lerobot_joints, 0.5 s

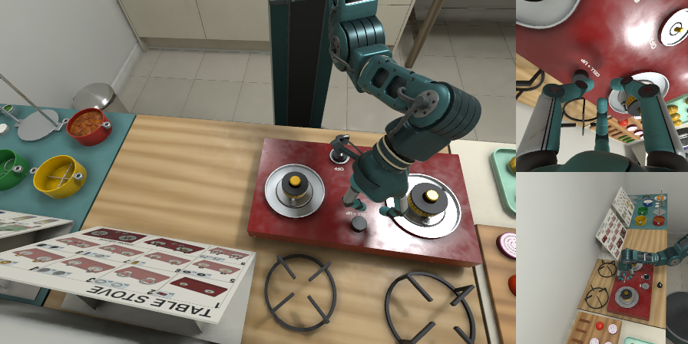R joints -8 35 78 -32 -106 -100, 580 37 119, 6 17 -98, -15 98 16, 30, tips 0 -23 152, 21 12 152, -20 12 152. Torso joints 770. Base. Camera 788 -173 654, -50 -4 -87, 7 99 -8
{"j1.pos": -8.0, "j2.pos": 35.1, "j3.pos": 78.4, "j4.pos": -32.3, "j5.pos": -105.9, "j6.pos": -99.6, "grip.pos": 21, "thumb_x.pos": 0.0, "thumb_y.pos": -23.2, "thumb_z.pos": 152.5, "index_x.pos": 20.7, "index_y.pos": 12.0, "index_z.pos": 152.3, "middle_x.pos": -20.3, "middle_y.pos": 11.7, "middle_z.pos": 152.4, "t1.pos": 769.7, "forward.pos": 0.0, "left.pos": 0.0, "turn_left.pos": 0.0}

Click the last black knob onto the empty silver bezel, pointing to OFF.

{"j1.pos": -5.6, "j2.pos": 28.4, "j3.pos": 96.7, "j4.pos": -15.6, "j5.pos": -113.9, "j6.pos": -57.3, "grip.pos": 10, "thumb_x.pos": 0.0, "thumb_y.pos": -13.9, "thumb_z.pos": 149.7, "index_x.pos": 10.9, "index_y.pos": 6.5, "index_z.pos": 148.7, "middle_x.pos": -10.3, "middle_y.pos": 6.2, "middle_z.pos": 148.8, "t1.pos": 769.7, "forward.pos": 0.0, "left.pos": 0.0, "turn_left.pos": 0.0}
